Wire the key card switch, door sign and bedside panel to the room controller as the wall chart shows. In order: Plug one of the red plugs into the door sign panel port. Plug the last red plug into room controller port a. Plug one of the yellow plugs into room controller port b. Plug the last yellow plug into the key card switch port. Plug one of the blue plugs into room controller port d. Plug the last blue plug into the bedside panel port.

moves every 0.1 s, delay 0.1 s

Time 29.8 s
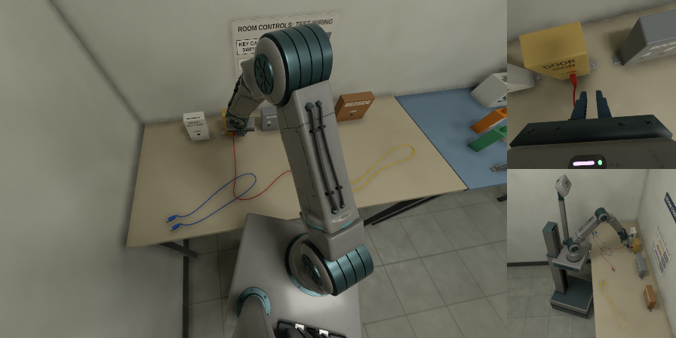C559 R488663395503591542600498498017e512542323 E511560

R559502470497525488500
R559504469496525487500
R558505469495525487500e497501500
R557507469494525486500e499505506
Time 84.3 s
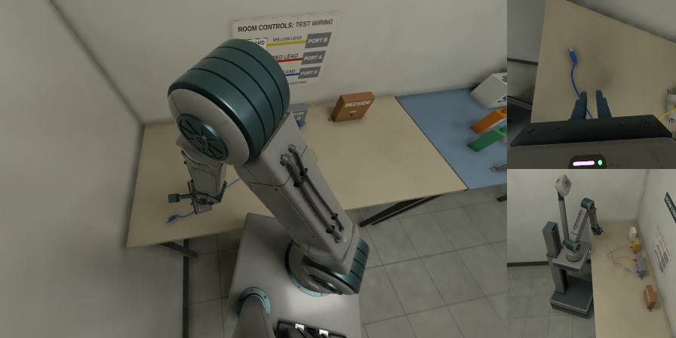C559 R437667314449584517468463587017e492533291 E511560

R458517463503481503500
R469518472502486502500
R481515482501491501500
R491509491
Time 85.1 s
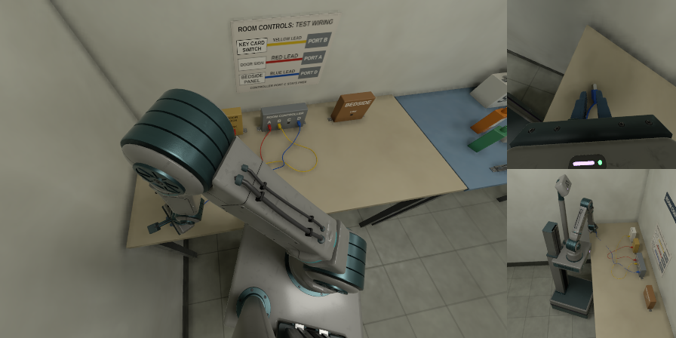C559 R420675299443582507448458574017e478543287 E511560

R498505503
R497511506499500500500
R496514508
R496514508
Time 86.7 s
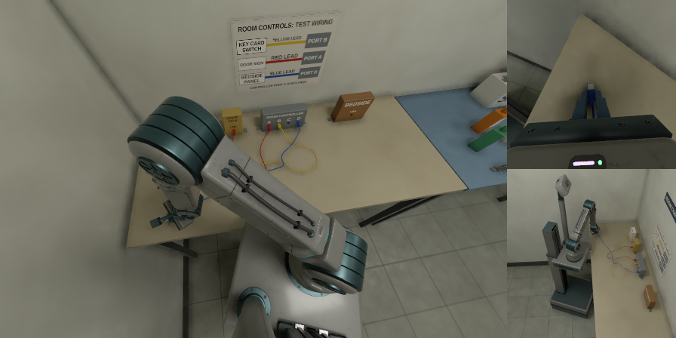C559 R416683304443582506449458575014e473550293 E511560

R498504501493500495500
R498504502488500491500
R498503503488500491500
R499503503490500492500
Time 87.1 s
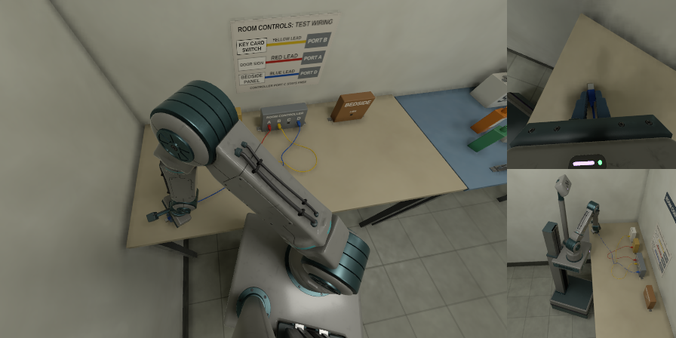C559 R416683305449586497446471579015e477550301 E511560

R499502502491500493500
R499503502491500494500
R499504502489500492500
R498504502487500491500
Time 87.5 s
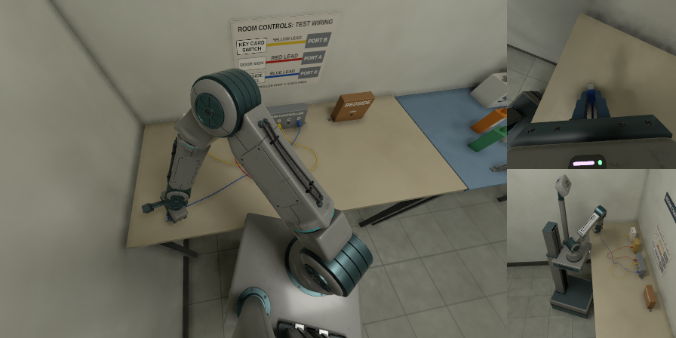C559 R415683305458590486444486581014e486555319 E511560

R498506503490500494500
R499507502496500497500
R500506500499500499500
hold
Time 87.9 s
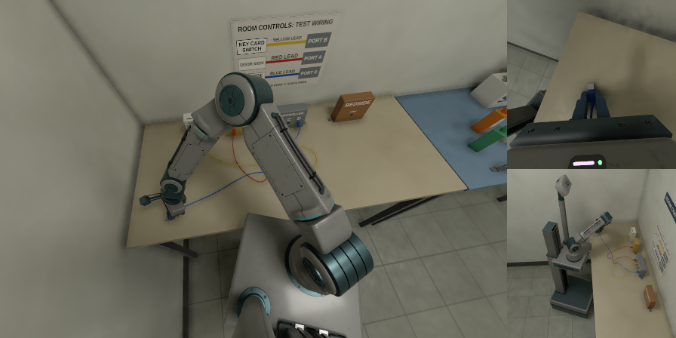C559 R415684306465590476443500582014e494565332 E511560

hold
R500505500500500500493
R500505500500500500493
R500505500500500499493
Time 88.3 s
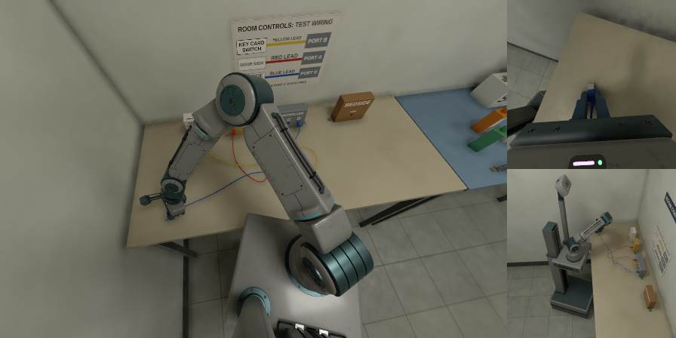C559 R415684306464590475443500582013e494566333 E511560

hold
hold
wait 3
R501493500
R502481500
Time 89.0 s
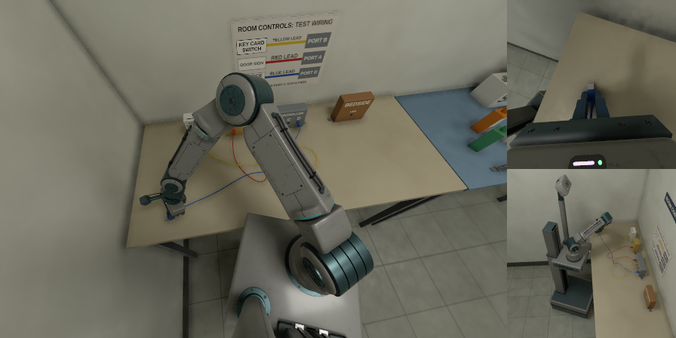C559 R415684306464590475443500582013e494566333 E511560

R505468501
R513464505500501500500
R530468513500502500500
R545476519500503500500
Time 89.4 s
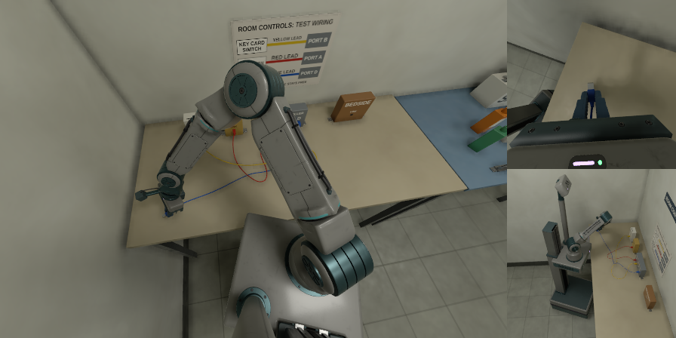C559 R418673307465590476444500583013e501558332 E511560

R556485523500505500500
R560492525500507499500
R561497526500508499500
R561500526500508499500
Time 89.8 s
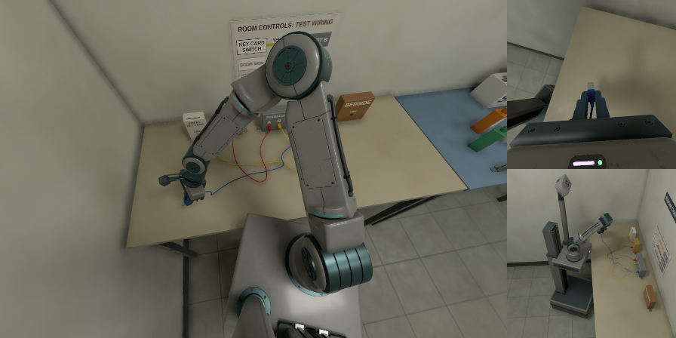C559 R439666316463591479450500586013e521549333 E511560

R561501526500508499500
R561501526500508499500
R561500526500509499500
R561500526500509499500
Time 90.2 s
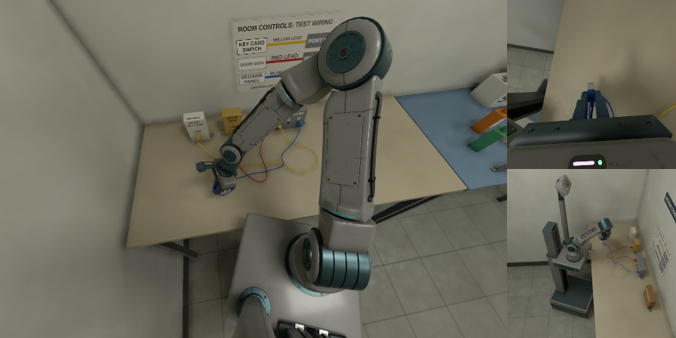C559 R465666327462591483460500592013e544545332 E511560

R561501526501508498500
R561501526501508498500
R561501525500510499500
R562500524500511499500
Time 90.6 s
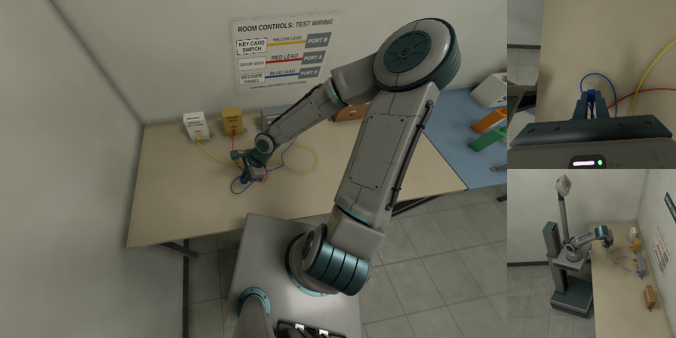C559 R491666338462592489472500596013e566544326 E511560

R563500522500511499500
R563500520500513499500
R564501518500515499500
R564501516500516500500
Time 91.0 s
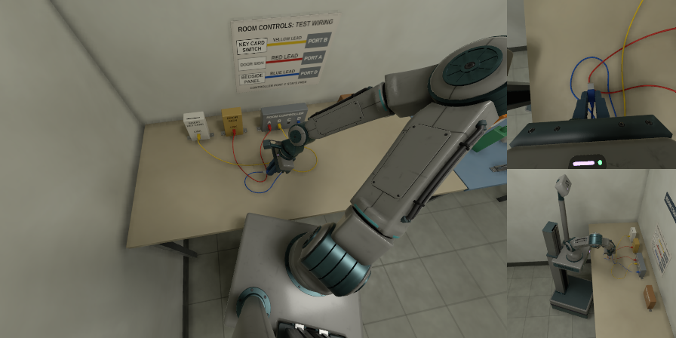C559 R517666347461592495489500599013e587546316 E511560

R565500514500516500500
R565500513500517500500
R565500512500518500500
R565501513500518499500
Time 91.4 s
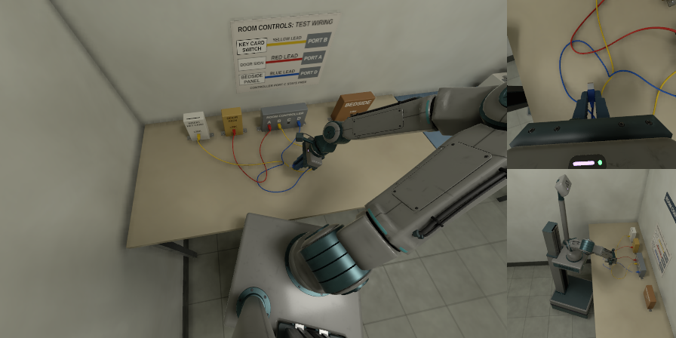C559 R544666353461592505512500599013e601547301 E511560

R566501513500518499500
R565500513500518500500e520510474
R565500516500519500500e519512478
R564501520500520500500
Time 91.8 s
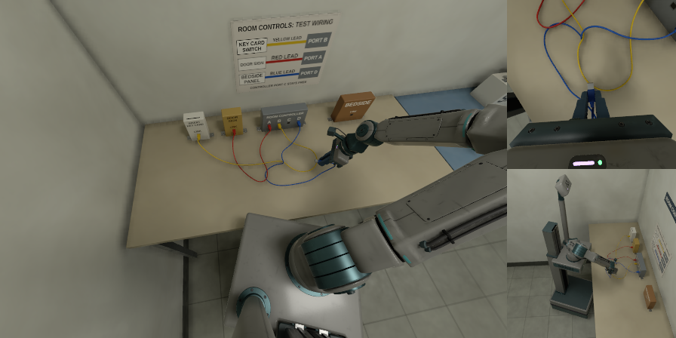C559 R572666358464592514538500593013e610550289 E511560

R561501527501521500500
R558501534501523500500
R553502543501524500500
R547502550501524500500
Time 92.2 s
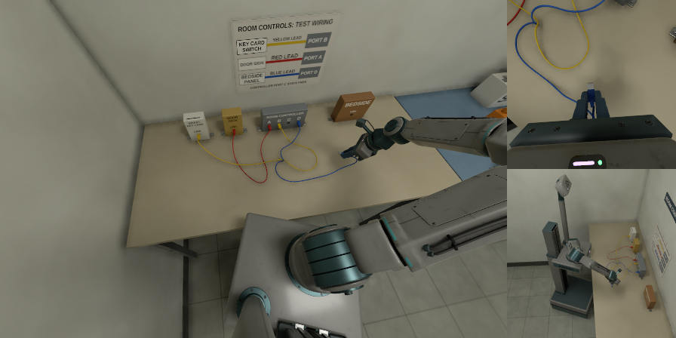C559 R598666369469592525564501577013e616556286 E511560

R541503555501524500500
R538503557501524500500
R535504559502525500500
R533505560502524500500
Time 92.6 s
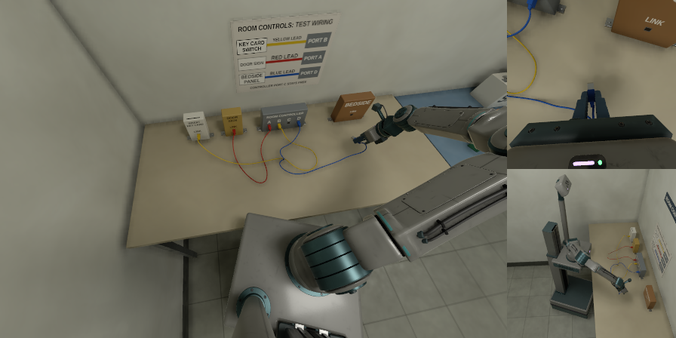C559 R617668390478591535586501550013e616564299 E511560

R525510559501521500500
R515514556501518499500
R504515544501512499500
R498512530501507499500
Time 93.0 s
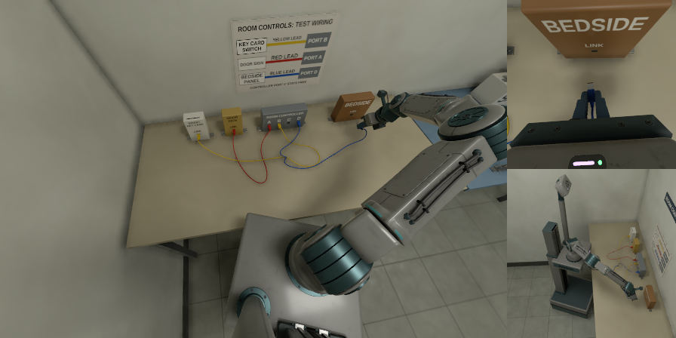C559 R628672414490591541598501522013e611575317 E511560

R497507514
hold
hold
R499500500
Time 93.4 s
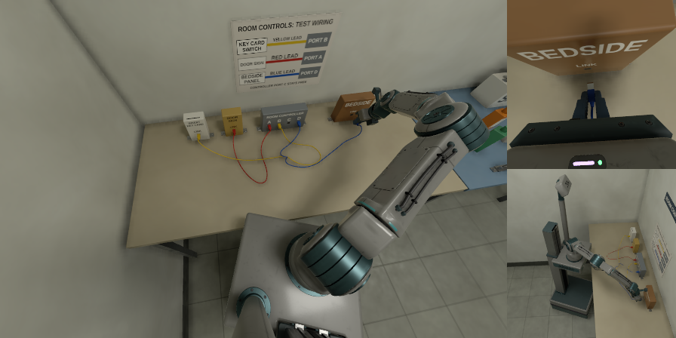C559 R628675422493590542599500516013e608580323 E511560

R499500501
R498500505
R497499510
R496499513
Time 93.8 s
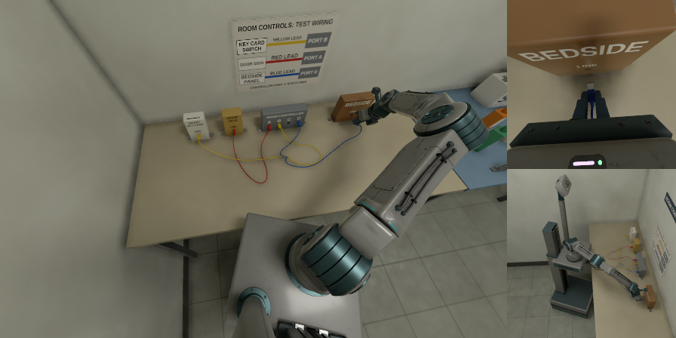C559 R627675422493590542599500516013e607580324 E511560

R496499512
R497499509500501500500
R499499507
R499500507
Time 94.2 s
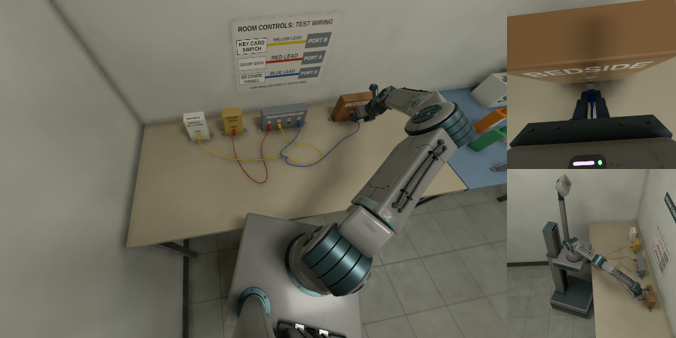C559 R626675427493590542599501515013e605583327 E511560

R499500506
R499500506
R499501506
R499501506
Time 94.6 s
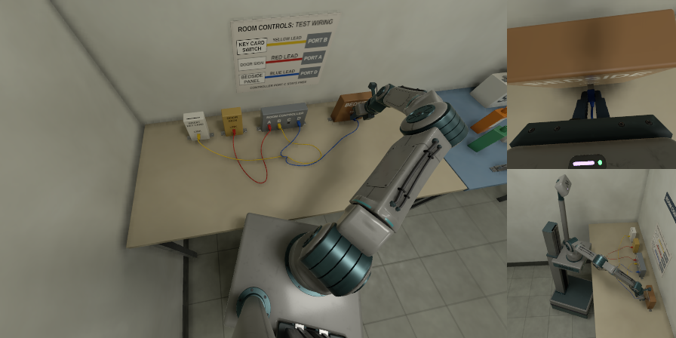C559 R626674429493590542599501515013e604584329 E511560

hold
hold
hold
R499501506
R499502508
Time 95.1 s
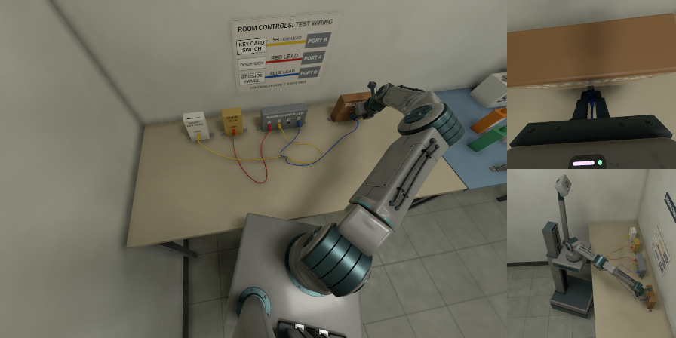C559 R626674430493591542599501515013e604585330 E511560

R498502511
R498502512502500500500
R498502513
R497502514504500500500
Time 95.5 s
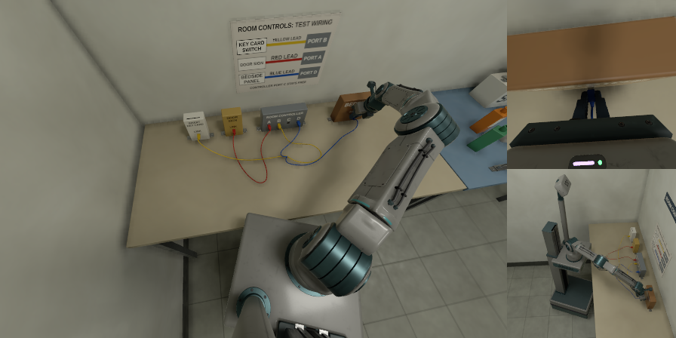C559 R626674432493591541599501515013e603587332 E511560

R498503512505500500500
R498503511506500500500
hold
hold
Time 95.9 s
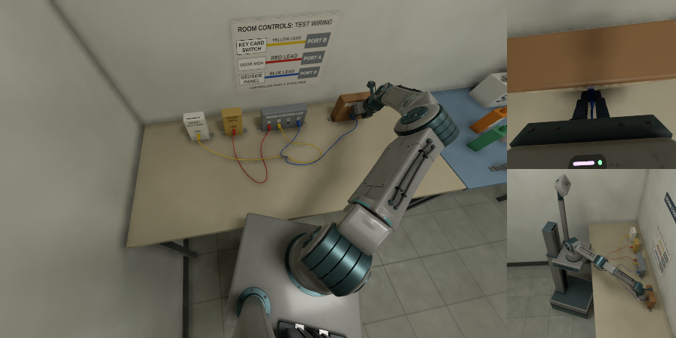C559 R625674433492590543599501516013e603587332 E511560

R498502508502500500500
R499501505501500500500
R499501502500500500500
R500501500499500500500
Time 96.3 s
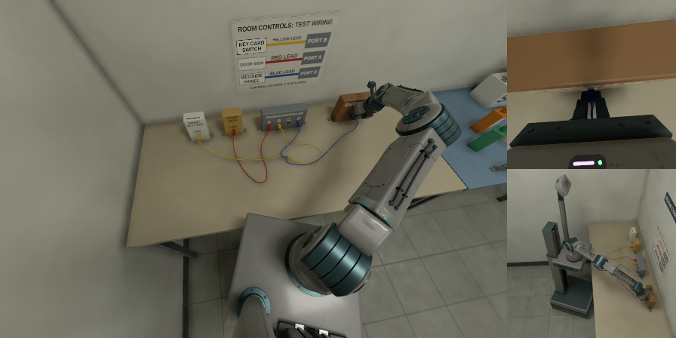C559 R625674432493590543599501515013e603586331 E511560

R500501500499500500500
R499501500
R500501500
hold
hold
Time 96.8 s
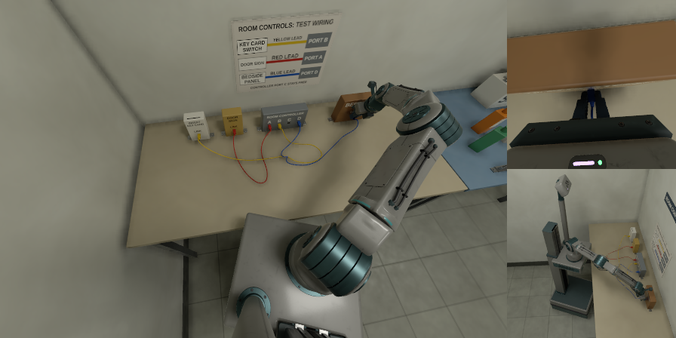C559 R626674431493590542599501515013e603586330 E511560

hold
R500501501499500500513
R500501502
hold
hold
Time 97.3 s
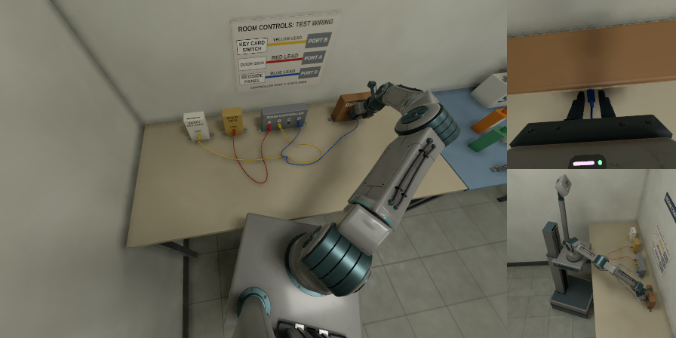C559 R626675432493591542599501515026e603587331 E511560

R499498499
R500489495
R501479489
R504467477
